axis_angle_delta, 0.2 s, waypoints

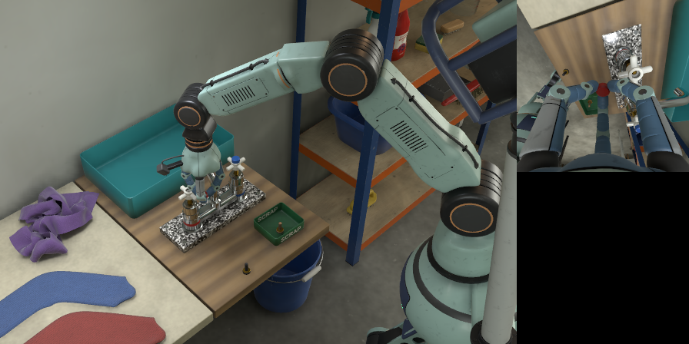R 547 -28 174, -1 1 -100, 21 -98 -1, 14, tips 0 -16 146, 14 8 146, -12 7 146. Base. Camera 181 983 1226, 17 -72 -68, -97 -23 0

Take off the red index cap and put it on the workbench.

position: -2.9 1.9 -3.7; rotation: 0.26 0.90 -0.35 0.1; gripper: 0.0; thumb: 0.0 1.1 -0.5; index: -1.4 -1.1 -0.8; middle: 1.3 -0.8 -0.8
base: 0.0 0.0 0.0
